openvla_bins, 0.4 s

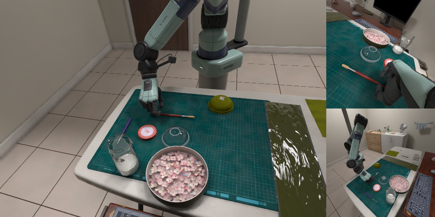R -10 11 801, 32 74 59, -22 67 -71, 10, tips 18 29 106, 18 65 108, 6 43 74, -10 40 66, -21 39 59. Camera 562, -10 -74 -66

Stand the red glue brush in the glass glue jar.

125 139 138 130 124 132 26 128 128 128 128 128 128 128 128 128 128 128 128 128 128 128
